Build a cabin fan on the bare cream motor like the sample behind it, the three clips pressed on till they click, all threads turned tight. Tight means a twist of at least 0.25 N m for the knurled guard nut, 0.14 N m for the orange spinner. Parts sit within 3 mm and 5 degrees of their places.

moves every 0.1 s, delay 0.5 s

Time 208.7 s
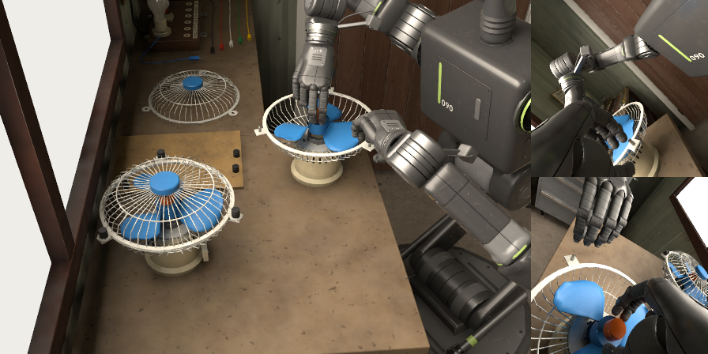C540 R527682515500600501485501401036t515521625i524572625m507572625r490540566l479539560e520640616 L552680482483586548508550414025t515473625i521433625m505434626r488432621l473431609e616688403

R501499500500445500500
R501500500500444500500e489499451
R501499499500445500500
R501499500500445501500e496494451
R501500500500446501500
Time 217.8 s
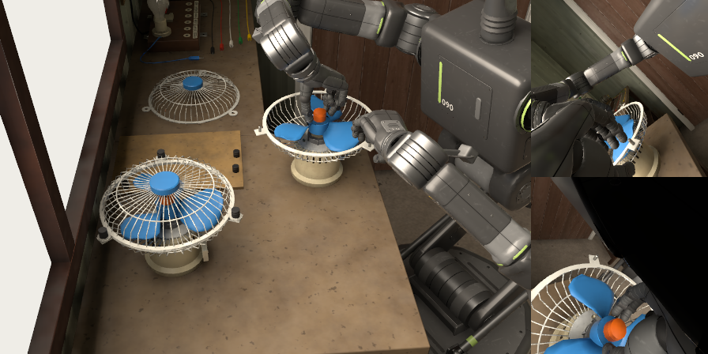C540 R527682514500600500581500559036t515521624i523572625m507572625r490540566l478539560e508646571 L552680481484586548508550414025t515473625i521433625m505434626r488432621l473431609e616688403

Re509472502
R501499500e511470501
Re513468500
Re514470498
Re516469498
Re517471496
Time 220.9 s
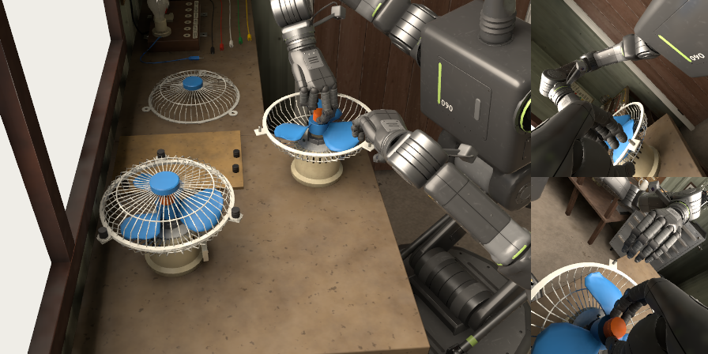C540 R527682515499600500534500406020t515531624i524566625m506565625r490541558l479541553e523632614 L552680482483586548508550414025t515473625i521433625m505434626r488432621l473431609e616688403

R501499500500546500500e491490472
R501498500500550500500t502508498i499494499e485492461
R500498500500553500500t502510498i499493499e482493450
R500498499500543501500t502511497m500497499e487493454
R501498499500524501500t503512497i499493498
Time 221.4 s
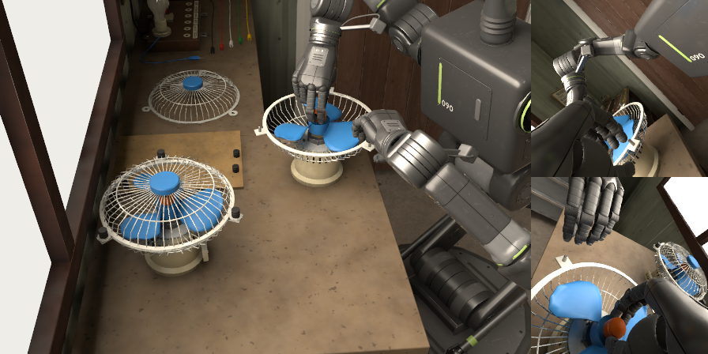C540 R527682515500600500460500409020t515530624i523566625m506565625r490542556l478542551e532619615 L552680482484586548508550414025t515473625i521433625m505434626r488432621l473431609e616688403

Rt503513496
R500498501
hold
Rt503510498i499495499m500499500
Rt501503500i500498500
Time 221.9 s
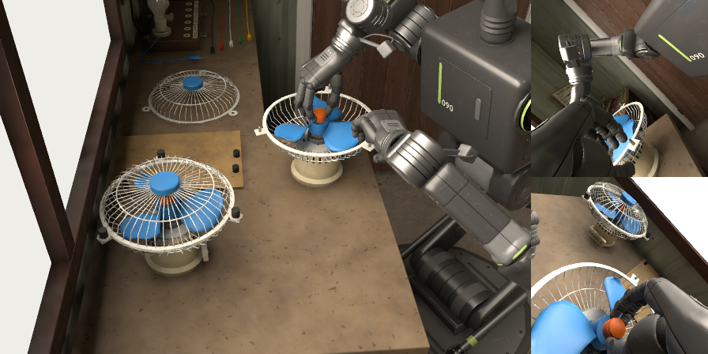C540 R527682515499600500406499466020t515529624i524565625m506564624r490543556l478542551e526615597 L552680481484586548508550414025t515473625i521433625m505434626r488432621l473431609e616688403

R500497500500499499500t500499500i500501500m500501500
R500497500500496499500t500499500i500501500m500501500
R501498500500490499500t500499500i500502500m500502500
R501499501500472500500t500499500i500503500m500503500
R501499501500455500500t500495499i500506500m500506500r500499501l500499501
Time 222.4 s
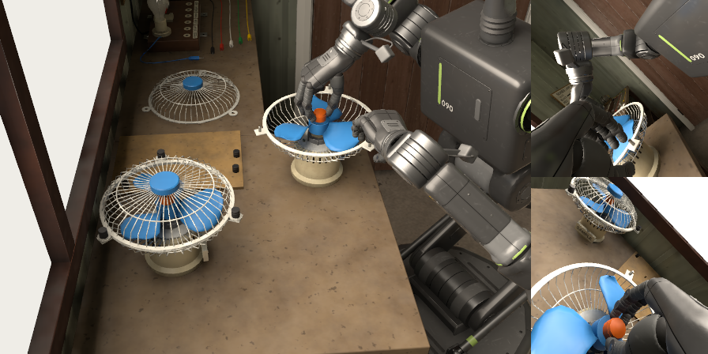C540 R527682515499600500404499472020t515529624i524565625m506564625r490543556l478542551e526615594 L552680482483586548508550414025t515473625i521433625m505434626r488432621l473431609e616688403

R500499502500447500500t501495499m500506500r500499502e493542548
R500500502500447499500t501496500r500498506l501498505
R501499501499449500500r500499504l501499504
R501499500499451500500r500497504l501498504
R500499500500451500500r500499505l501498503
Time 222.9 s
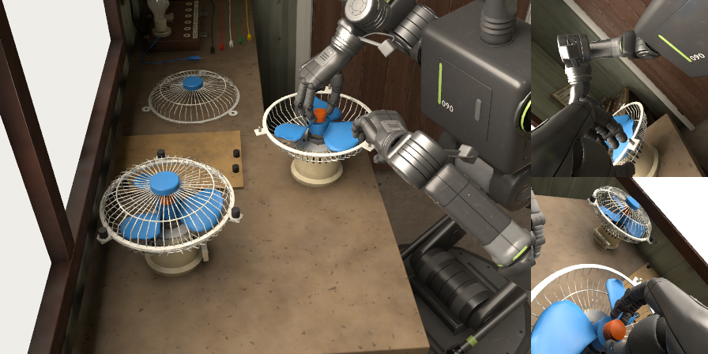C540 R527682514499600501414500449027t514526625i524568625m506567625r490543556l478542551e525619599 L552680481483586548508550414025t515473625i521433625m505434626r488432621l473431609e616688403

R500499500500450500500l501499503
R501499500500448500500l500500502
R501499500500446500500 L498497501
R501499500500444500500r500500501l500501501e481511466 L495496502
R501499500500442500500 L494503503
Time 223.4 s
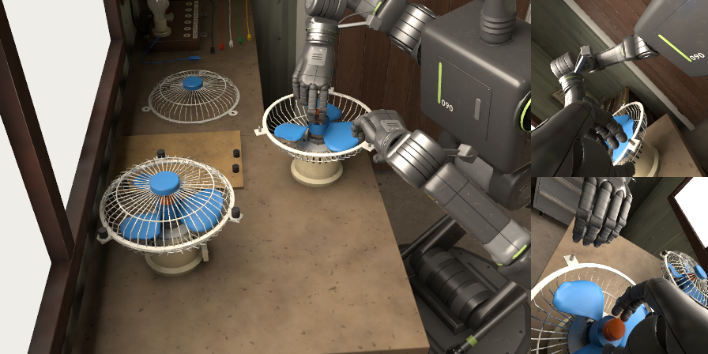C540 R527682515500600500484500401036t515521624i524572625m506572625r490540562l479539556e522638616 L552680482484586548508550414025t515473625i521433625m505434626r488432621l473431609e616688403

R501499500500441500500e483503452 L495510504
R501500499500441500500 L496512504
R502499499499442501500e489501446 L497509505
R502500500500441501500 L497508506
R501500501500445501500e496501451 L497506506
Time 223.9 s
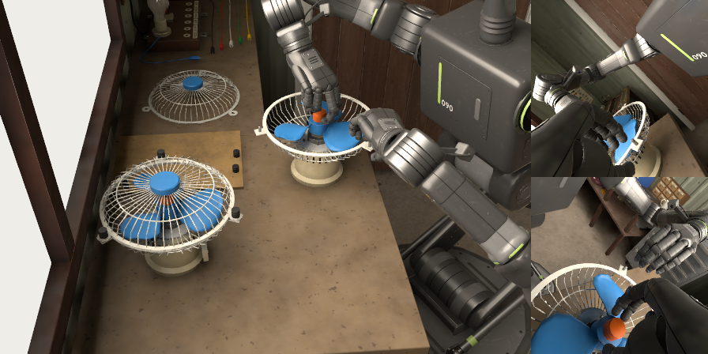C540 R527682515500600500568500427036t515521625i524572625m506572625r490540566l479539559e514647607 L550680482484586548508550414025t515473625i521433625m505434626r488432621l473431609e615688403

R500500500501464500500
hold
R501499501500498501500 L501499501
hold
hold
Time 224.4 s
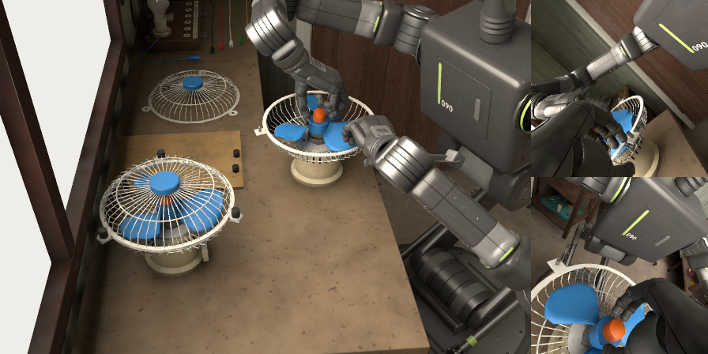C540 R527682514500600499598500519036t515521625i524572625m506572625r490540566l479539559e507649583 L548685484484586548508550414025t515473625i521433625m505434626r488432621l473431609e613691404

hold
R500499501
hold
R500499501
hold
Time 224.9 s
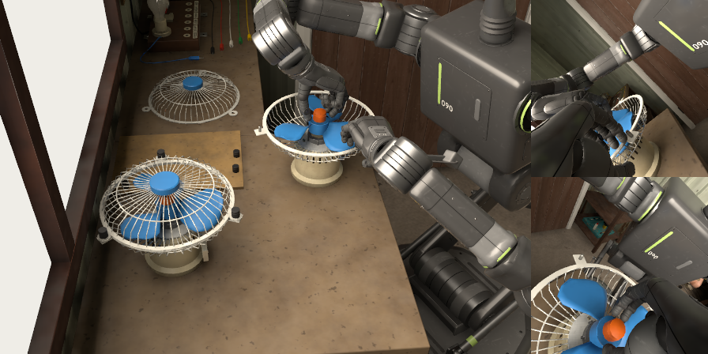C540 R527682514500600500592500540036t515521625i524572625m506572625r490540566l479539559e507649575 L548686485484586548508550414025t515473625i521433625m505434626r488432621l473431609e613691405

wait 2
Re502492502
Re505480501
Re507471504
Re510469501
Re511470501
Re512471499
Re513472498
Re515470495
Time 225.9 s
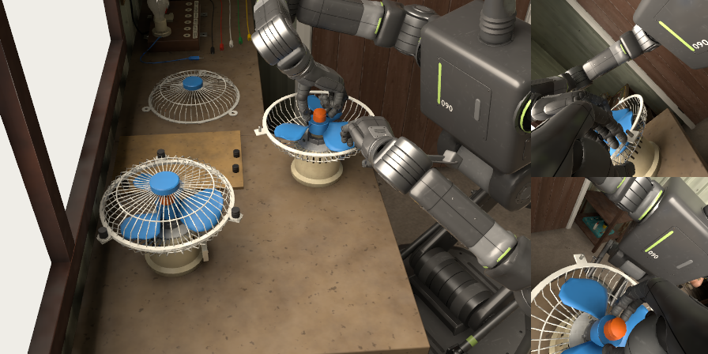C540 R527682514500600500592500540036t515521625i524572625m506572625r490540566l479539559e508645576 L548686485484586548508550414025t515473625i521433625m505434626r488432621l473431609e613691405

Re516471495
R501499501e513478495
Re507489497
hold
hold
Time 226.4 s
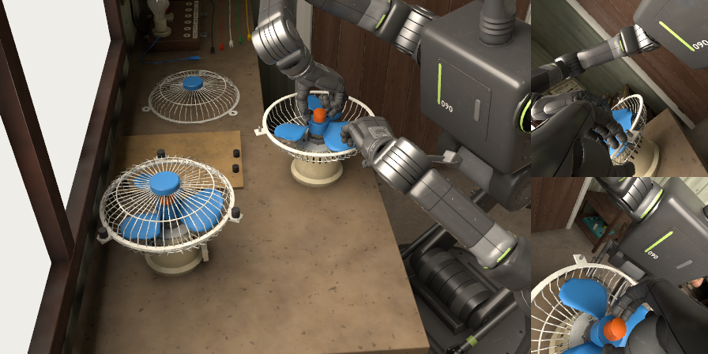C540 R527682514500600500592500540036t515521625i524572625m506572625r490540566l479539559e513630576 L548686485484586548508550414025t515473625i521433625m505434626r488432621l473431609e612691405

hold
hold
Rt500504500i500497500m500497500
R502499501500501500500t500510500i500491500m500492500e496506501
R502499501500503500500t500512500i500489500m500489500e494509503
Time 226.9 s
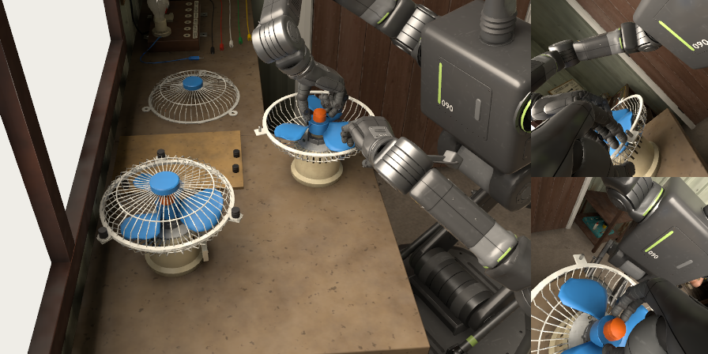C540 R527682514500600500592500540036t515521625i524572625m506572625r490540566l479539559e518621575 L548686485484586548508550414025t515473625i521433625m505434626r488432621l473431609e613691405

R501499501500507500500t500507498i500497499m500497499e493511506
R501499501500521500500t502515495i499493497m500495497r500500497l500500498e490518518
R501500501500535500500t503525490i498489495m499490495e487528532
R501499501500542500500t504526490i498487496m499489496r500500497l501500497e488532539
R501498501499544500500i498487496r500500497
R501497501499545500500r500500497l501501498
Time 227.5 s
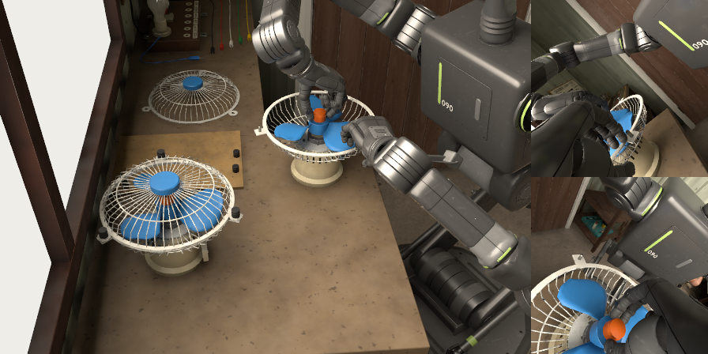C540 R527682514500600500592500538023t515528625i524565626m506566625r490540566l479539559e517623576 L548686485483586548508550414025t515473625i521433625m505434626r488432621l473431609e613691405

R502497501500544500500t506524491m500490496r500500497l500500498
R502497500500535500500t508524491r500500497l500500498
R501497499500525500500e509496522
R501497499499516500500t512525491m499488495r500501497l500501498
R501498499499511500500
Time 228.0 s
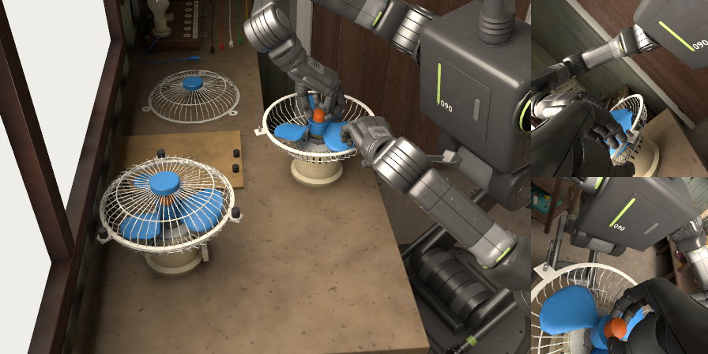C540 R527683515500600500599500484018t513531623i524564625m506564624r490540562l479539556e513634590 L547686485484586548508550414025t515473625i521433625m505434626r488432621l473431609e613691405

R501499500500500500500t513525491l500501498
hold
Rt514525490r499501499l500501499
hold
hold
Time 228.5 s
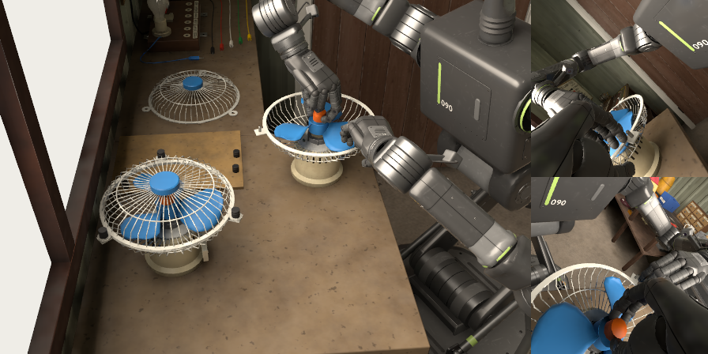C540 R527682515500600500577500436017t509531623i525563624m506565624r490540559l479540553e517634604 L547686485484586548508550414025t515473625i521433625m505434626r488432621l473431609e613691405

Rt514524491m500489496r500501500
Rt507512497i498494498m500495498
Rt499500500i500501500m499500500r500499500
Rt500499500m500501500r500499500
Rt501499500i500502500m500502500
Rt501499500i500502500m500502500
Rt501497500i500503500m500503500
Rt503492500i500506500m500505500r500500502l500500502
Rt505492501i499505501m501504501r500499506l500499503
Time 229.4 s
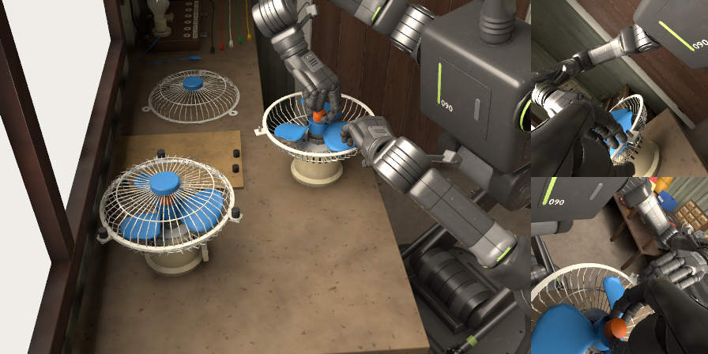C540 R527682515501600500577500437019t509530623i525564625m505565624r490542556l478541551e517634603 L548686485484586548508550414025t515473625i521433625m505434626r488432621l473431609e612691405

Rt504495501m501503501r500499505
Rt503499501i499502501l501498505
Rr500500502
Rr500500502l500500503
Rr500500502l500500502
Rr500500502
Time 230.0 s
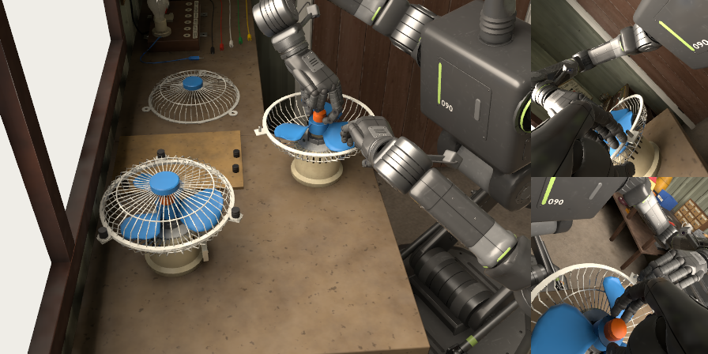C540 R527682515500600500577500436033t512523624i525570625m505571625r490541559l478541553e517634604 L548686485484586548508550414025t515473625i521433625m505434626r488432621l473431609e613691405

Rr500500502
R501497500t500498500i500502500m500503500l501500501 L502497500
R501489500t500492500i500508500m500508500 L504488497
R500480502t500487500i500513500m500513500 L506479493
R494477508500503500500t500488500i500512500m500512500 L507473491
R485480517500505500500m500507500e508496514 L508473490499499500500
R473485529500508500500 L510473486495492498500
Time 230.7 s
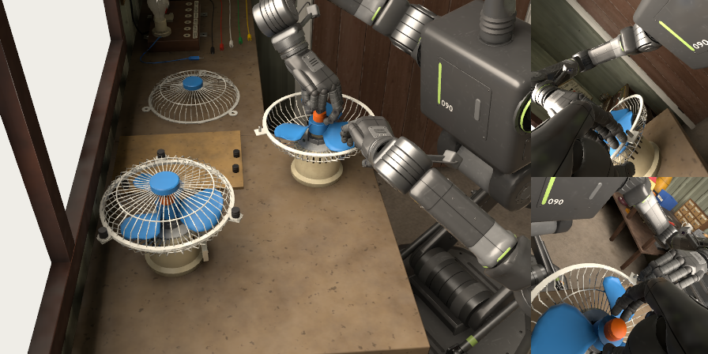C540 R527682515500600500577500436036t515521625i524572626m506572625r490540565l478539559e517634604 L548686485484586548508550414025t515473625i521433625m505434626r488432621l473431609e612691405

R465491538500510500500 L513477480491485496500
R459497543500511500500e509516530 L517482470487477493500
R458500543500511501500e510514527 L521488463485473491500
R459503543501511501500e509514523 L523492458484471489500
R460504542501510501500e508515520 L522496457486471487500
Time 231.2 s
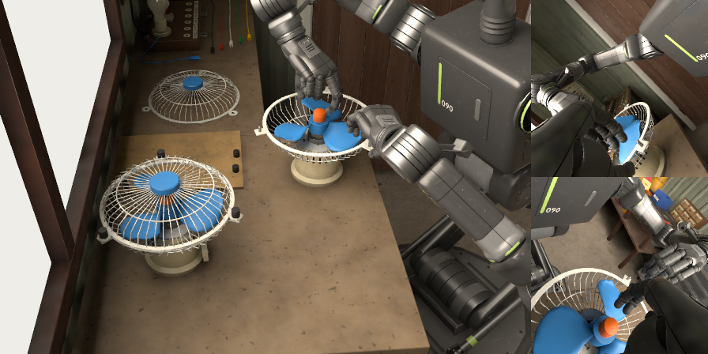C540 R524675518500600500575500433062t514508625i524586626m506586625r490540566l479539560e519633606 L550676481483586548508550414025t515473625i521433625m505434626r488432621l473431609e613687403

R459507542500511500500e506514516 L520497457488470485500
R458508542500511500500e506513514 L519498460490472485500
R459510542501511501500e505511511 L516498468492478488500
R460511542501510501500e503508507 L511500477495485491500
R460512541501510501500 L506499488497492495500
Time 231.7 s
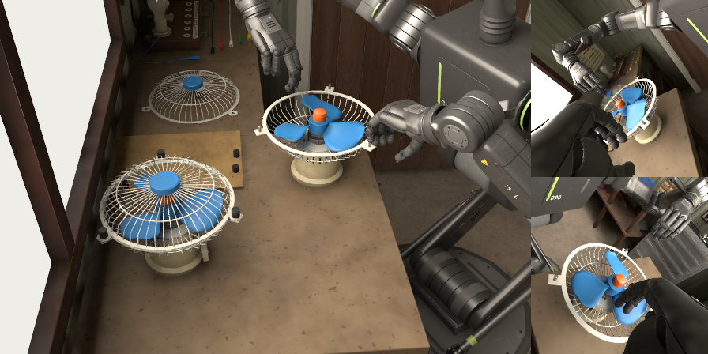C540 R505673538500600500561500421064t514507625i524587626m506586626r490540566l479539560e524640621 L558669465481596521546527416025t515473625i521433625m505434626r488432621l473431609e629671397

R460514541500511501500
R462516540500511500500
R461518541500511501500
R462520539501510501500e493503492
R463523537501510501500
